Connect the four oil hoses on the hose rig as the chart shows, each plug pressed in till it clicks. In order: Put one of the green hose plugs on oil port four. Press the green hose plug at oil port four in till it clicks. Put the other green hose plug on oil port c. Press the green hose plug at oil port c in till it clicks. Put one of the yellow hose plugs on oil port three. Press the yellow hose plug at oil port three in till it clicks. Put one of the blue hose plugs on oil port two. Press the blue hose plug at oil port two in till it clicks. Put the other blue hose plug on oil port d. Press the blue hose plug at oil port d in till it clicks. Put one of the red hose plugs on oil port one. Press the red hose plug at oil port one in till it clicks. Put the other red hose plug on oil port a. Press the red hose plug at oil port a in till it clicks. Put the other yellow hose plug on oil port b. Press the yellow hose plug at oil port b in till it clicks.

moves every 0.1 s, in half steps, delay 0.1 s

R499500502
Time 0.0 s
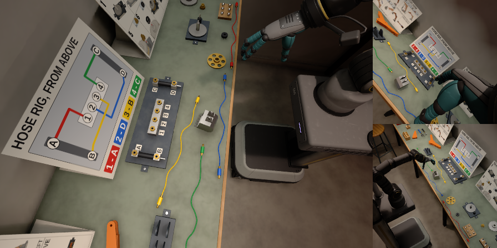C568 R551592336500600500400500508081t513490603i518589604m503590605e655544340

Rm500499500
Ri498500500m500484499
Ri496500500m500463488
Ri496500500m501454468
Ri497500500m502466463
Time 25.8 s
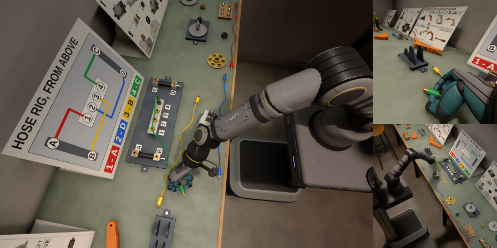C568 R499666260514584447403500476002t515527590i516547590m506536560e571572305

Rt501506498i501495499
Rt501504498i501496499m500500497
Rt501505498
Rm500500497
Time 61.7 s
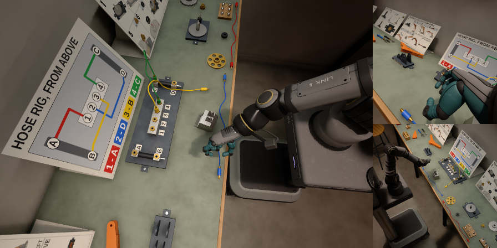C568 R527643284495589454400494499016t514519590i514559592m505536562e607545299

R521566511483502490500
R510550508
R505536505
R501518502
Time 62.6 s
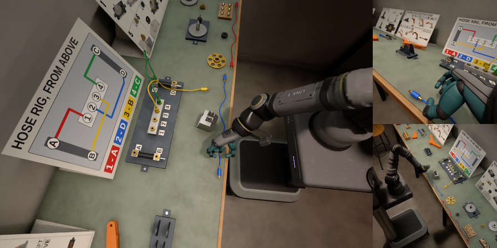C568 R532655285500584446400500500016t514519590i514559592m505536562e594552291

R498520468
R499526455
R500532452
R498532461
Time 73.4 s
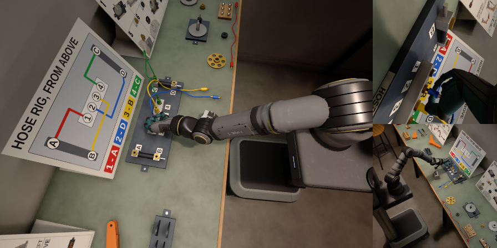C568 R473651321456545578412496453006t514525590i517549592m506538553e572574291

R500482500501500496500t500497501i499506500m500500505
R502476499503500495500t500500501i498504500m500498506
R502476499503500495500t500502500m500499506
R502484501m500500504
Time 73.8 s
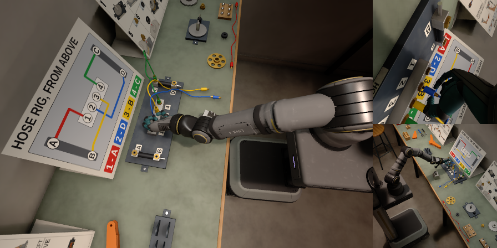C568 R473648321457545578412498453011t514522591i515555592m506536558e573573291

R501492502501500498500m500501503
hold
hold
hold
Rt500505500i500495500
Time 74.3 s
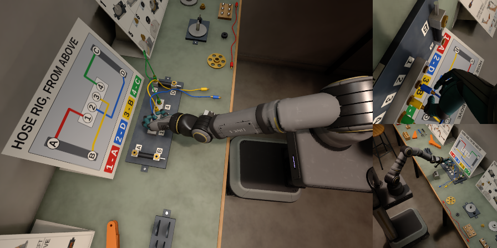C568 R473647321458545579412500453010t514523591i515555592m506537562e574572290

R501498502
Ri500495500
Ri501495500
Rt500501500i500495500
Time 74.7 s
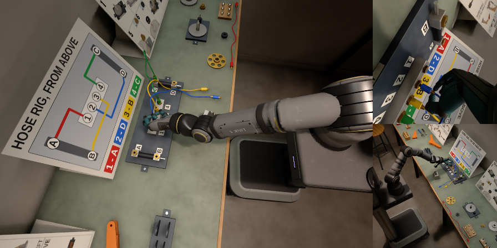C568 R473647321458545579412500453003t514528591i515550592m506537562e574571290

Rt500501500i501495500
Rt500503500i501495500
Rt500504500
Rt500502499i500497499
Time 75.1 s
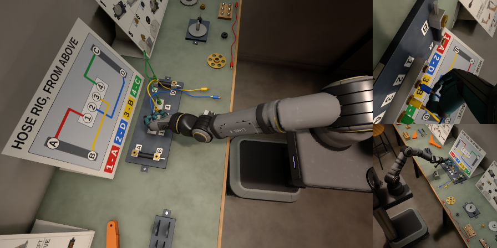C568 R473647321458545579412500453000t514529591i516545593m506537562e574571290

Rt501505497i501494496m500500499
Rt501507496i501492495m500500497
hold
Rm500500497
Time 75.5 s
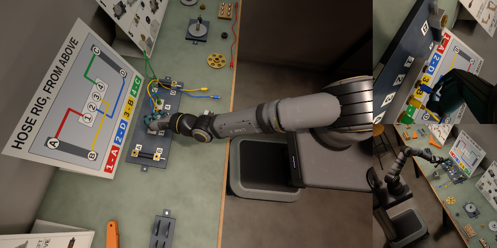C568 R473647321458545579412500453000t515530590i516544592m506537560e574571290

Rm500500497
hold
hold
Rm500500498
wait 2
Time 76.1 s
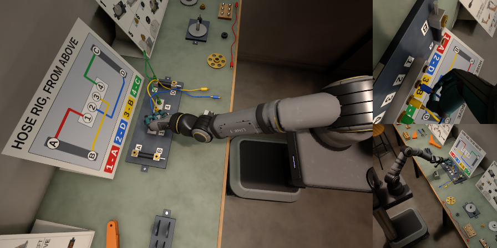C568 R473647321458545579412500453000t515530590i516544592m506537555e574571290

Rm500500498
R498500501
R498504501
R500508500
R501510502
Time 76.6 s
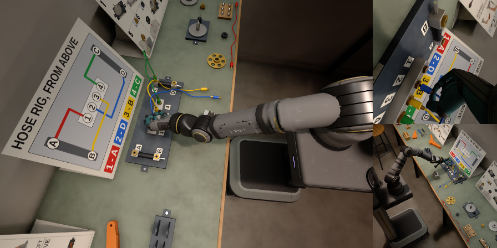C568 R473647321458545579412500453000t514530590i516544592m506537554e573572290

R501514502
R501518502
R501520502
R501522502
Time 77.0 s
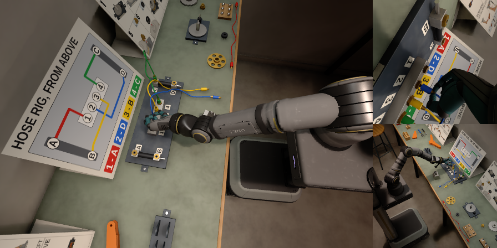C568 R472647322457544579412499453000t514530590i516544592m506537554e573572290

R501524502
hold
hold
hold
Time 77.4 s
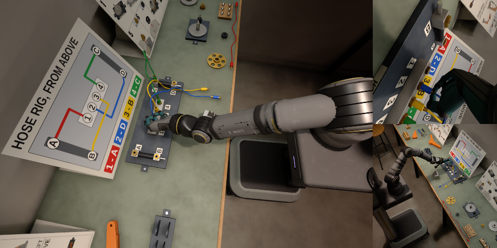C568 R472648322457544579412499453000t514530590i516544592m506537554e573573290

R501510502m500501499
R501504502t501504498i501496497m500501500
R501500502t501497501i500505499m500499504
R501496502t500491501i498513500m499500506
R500494500t500489501i498514500m499499508
R500490500m500500505
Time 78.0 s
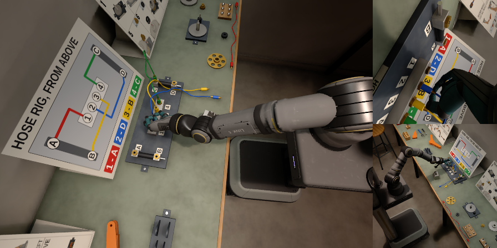C568 R473648322458545579412500453003t514527591i515550591m506537557e573572290

R503488495m500500503
R506484490
R513474480498500499500
R521464470497500497500e530468482
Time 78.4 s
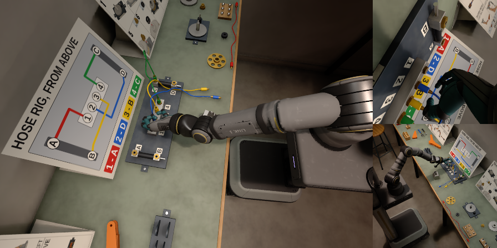C568 R473646321458545579412500453016t514519591i514559591m505537562e574571290

R535450460492494492500e546448488
R550440454483488484500
R566432458473480474500
R578428465466472465500
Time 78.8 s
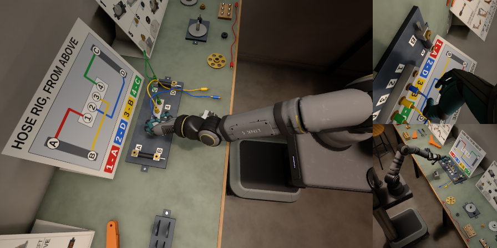C568 R478639314457550575413502450017t514519591i514560591m505537562e581563289

R585432484460466459500
R588440506457462453500
R586454538458464449500
R585466563458466449500
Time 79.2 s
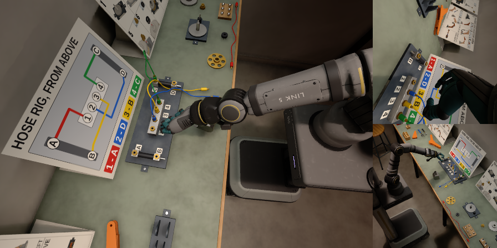C568 R492628310459573555425508434017t514519591i514560591m505537562e596549299

R581476582459472447500
R579482597459478447500
R574492603459486447500
R571502606457494447500
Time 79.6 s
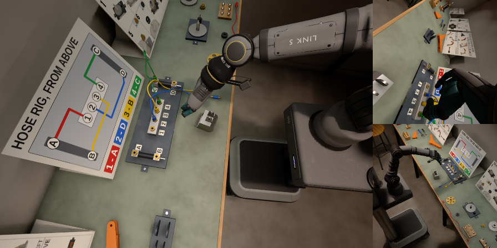C568 R507624321478593529441511420017t514519591i514560591m505537562e599547308

R562522604457500447500
R553542600457504447500
R539568595456504451500
R529586589457504453500
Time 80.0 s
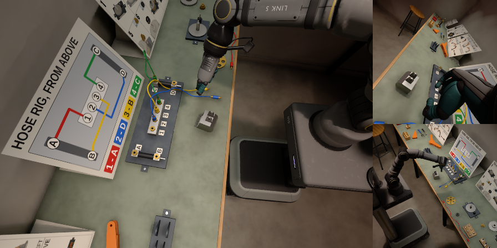C568 R519627337507600505446508416017t514519591i514560591m505537562e588554317

R520598575461504463500
R516598560469502469500
R511588541478500479500
R507574525486498487500
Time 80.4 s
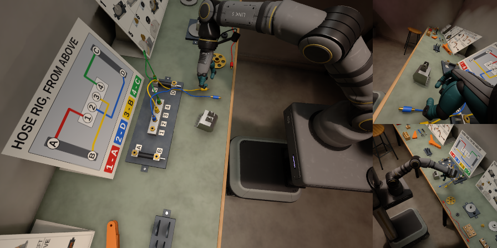C568 R523642350532593482446502416017t514519591i514560591m505537562e574574332

R503556512
R501538504
R500520500
hold
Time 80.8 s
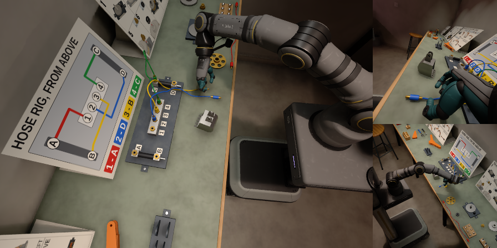C568 R524653353537590477447500415017t514519591i514560591m505537562e571585337

hold
hold
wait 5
R507504494
R514512490
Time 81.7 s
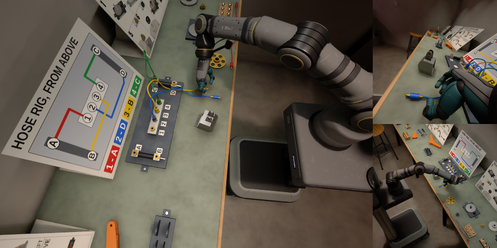C568 R524654353537590477447500415017t514519591i514560591m505537562e571585337

R527522483
R534532479500498500500
R536538478
R530538482
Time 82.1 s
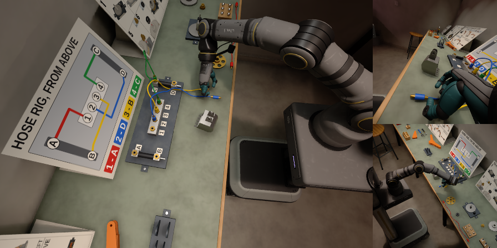C568 R528657351537590477447500415017t514519591i514560591m505537562e571582335

R520536489
R511530493
R505524497
R501516498
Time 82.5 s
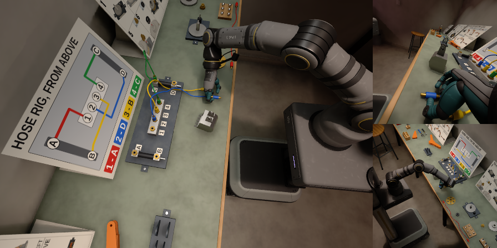C568 R532664348537590477447500415017t514519591i514560591m505537562e571582334

R502510499
hold
hold
hold
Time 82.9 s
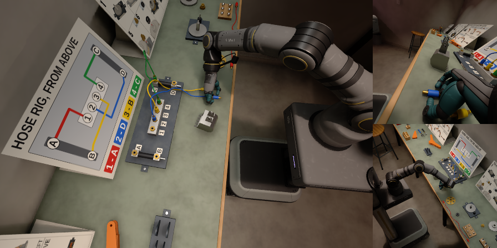C568 R532666348537590477447500415017t514519591i514560591m505537562e570583334

Rt500505499i500495500
hold
Rt500505500i500495500
Ri500495500
Ri500495500
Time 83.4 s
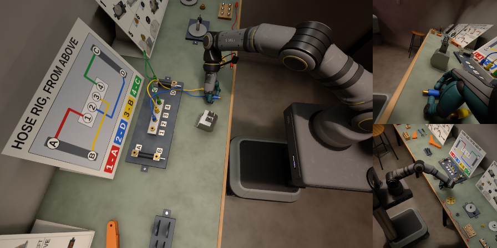C568 R532666348537590477447500415010t514524590i514555591m505537562e570583334

Rt500501500i500495500
Rt500502500i500495500
Rt501503500i501495500
Rt500501499i500498499
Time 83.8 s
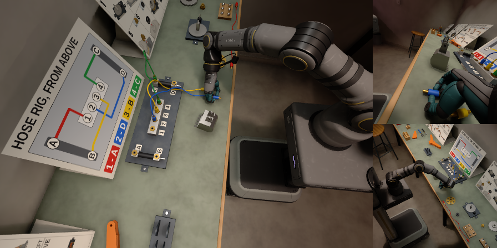C568 R532666348537590477447500415005t514525591i515550592m505537562e571583334

Rt500505497i501495496m500500498
Rt501510495i502491494m500500497
Rt501509496
Rt501506498i501495498m500500497
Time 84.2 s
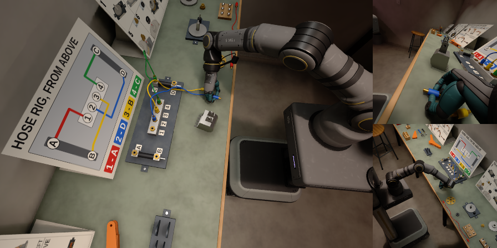C568 R532666348537590477447500415003t515527590i516548591m505537560e570583334

Rt500505498i500496499
Rm500500497
hold
Rm500500498
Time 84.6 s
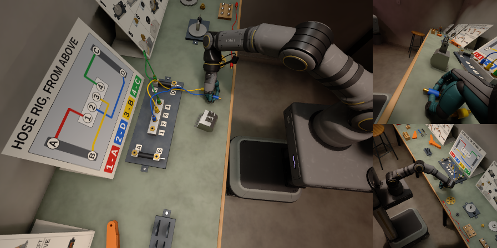C568 R532666348537590477447500415003t515527590i515548591m505537557e570583334

Rm500500498
R500494500
R500488500m500500498
R498476501
R498462501502500501500
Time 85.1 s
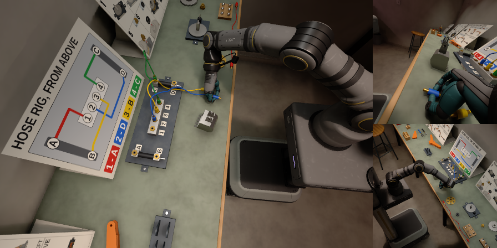C568 R532665348537590477447500415003t514527590i515548592m505537554e571582334

R495450503506500509500
R491438504513502517500
R483434506523506531500
R477432508531510546500e555404465
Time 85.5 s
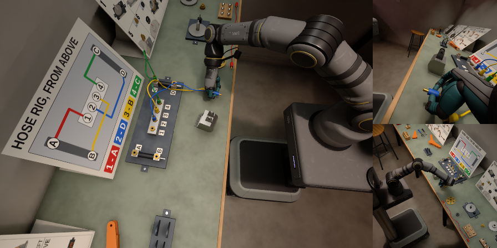C568 R531658349533592480447501415003t514527590i515548592m505537553e573576332

R474434511538512558500t501505498m500501499
R471436514544514565500t501506497i501494497
R469440514547514568500t501505498
R464442513546516567500t500506497
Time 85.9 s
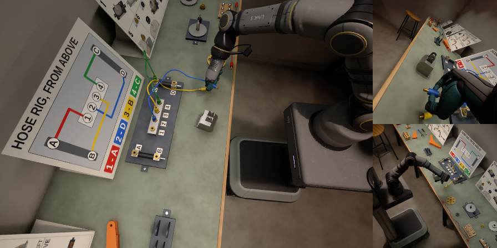C568 R526647351501600499441500419003t515527590i515548592m505538552e583560326

R460450513545518563500t500505498i501495498
R454460512543518555500
R447472512544518549500t500506498i501494497
R440484509544518540500t500507497i501493496
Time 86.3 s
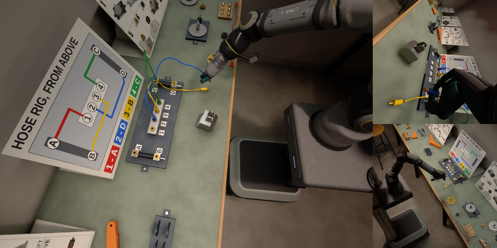C568 R518638354465590526434496425004t515527590i515548592m505538552e596550320

R434494507542518535500t501508496i502492495
R429500506542518528500t501509496i502491495
R427506505542516526500t501510495
R427510507542516526500t501511495i501490495
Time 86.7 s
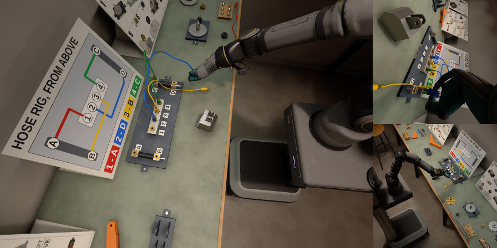C568 R506635356451571551427498432003t515527590i516547591m505538552e596549318

R432516507540514527500t501512494i501489494
R439526512538512527500t501512495
R450536515531508525500
R463544518526506522500
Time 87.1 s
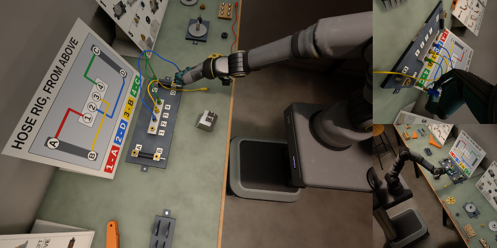C568 R495637357447549569422502438003t515527590i517547591m505538552e586555313

R475542515519504518500
R484536510512502513500
R492522508506502509500
R497512505t502508496i500493496
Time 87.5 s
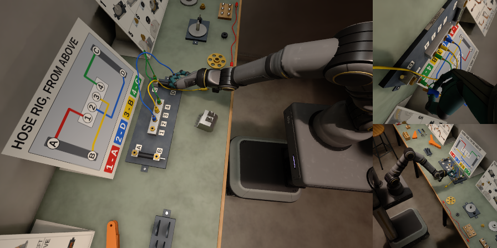C568 R490644360445535576419501441003t514527590i517547591m505538552e576564310

R499504502502500501500t501505498i499495498
hold
Ri501495498
hold
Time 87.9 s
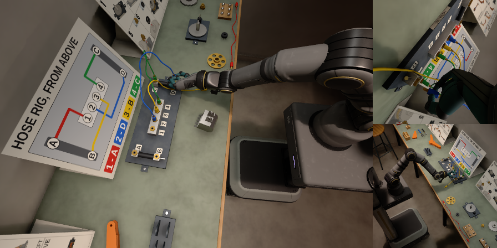C568 R489645361444532576419500441003t515527591i515547592m505538552e574566310

hold
hold
hold
hold
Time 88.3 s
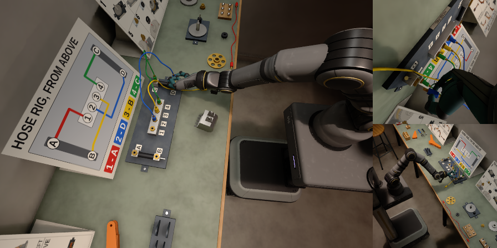C568 R489645361444532576419500441003t515527591i515547592m505538552e574566310

R500500500497500503500
R498502501493500506500
R499506502490500509500
R497508503487500512500
R497512503487500512500
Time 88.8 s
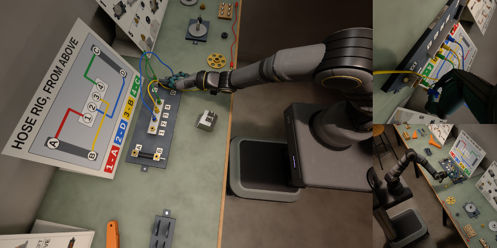C568 R489646361443533575419495441003t515527591i515547592m505538552e574567311

R496512501488500511500
R499510502492500508500
R500508500
hold
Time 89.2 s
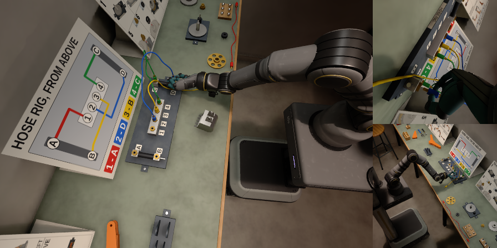C568 R488648361441535573420486442003t515527591i515547592m505538552e572569313

R500502500
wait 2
R499500502
R499502502
hold
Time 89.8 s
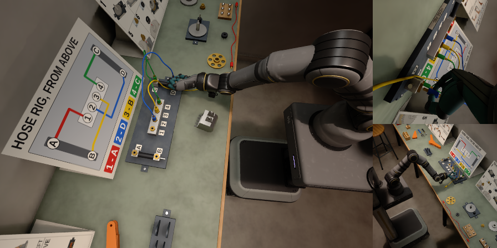C568 R488649361441535573420486442003t515527591i515547592m505538552e572570313

R500504500
R500506500
R500506500
R500506500
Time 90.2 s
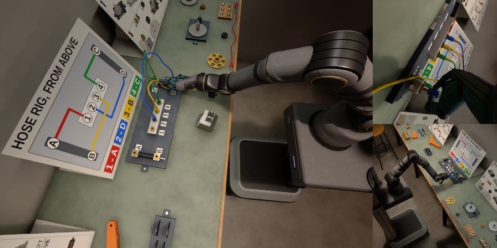C568 R488649361441535573420486442003t515527591i515547592m505538552e571570313

R501506502
hold
hold
Rt501507497i501493496
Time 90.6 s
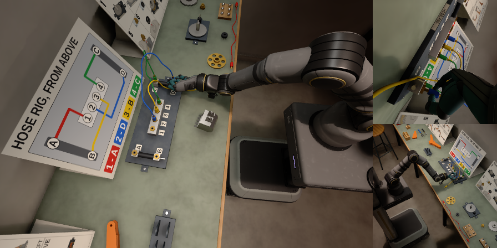C568 R488650361441535573420486442003t515527591i515548592m505538552e571571313

R500502500t501508496i501492495
Rt501509496i502491495
Rt502511495i502490494
R501504502t502512495i502489494
